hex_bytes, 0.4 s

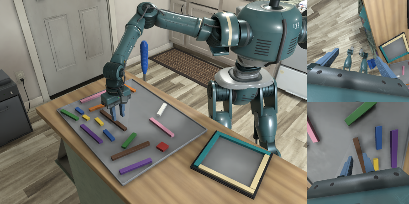R -145 691 850, 0 100 0, -75 0 -66, 30. L 641 420 671, 0 100 0, -99 0 -15, 110. Base. Camera 1602, 0 59 81, 100 0 0

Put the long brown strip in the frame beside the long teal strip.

76983082E7EB7FF7A4B9F800800800800800800000800800800
